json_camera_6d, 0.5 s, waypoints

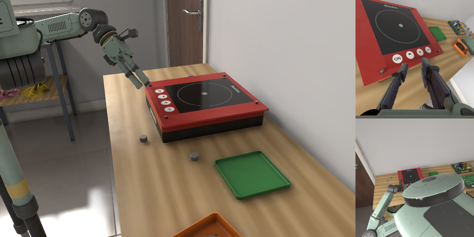R -108 -117 869, 63 77 -8, -23 9 -97, 33. Base. Camera 441, -3 -87 -50
{"arm": {"position": [-0.108, -0.117, 0.869], "rotation": [0.740, -0.630, -0.235, -0.229, 0.092, -0.969], "gripper": 0.033}, "base": [0.000, 0.000, 0.000]}

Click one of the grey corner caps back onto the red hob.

{"arm": {"position": [-0.106, -0.085, 0.825], "rotation": [0.726, -0.199, -0.658, -0.600, 0.284, -0.748], "gripper": 0.033}, "base": [0.000, 0.000, 0.000]}
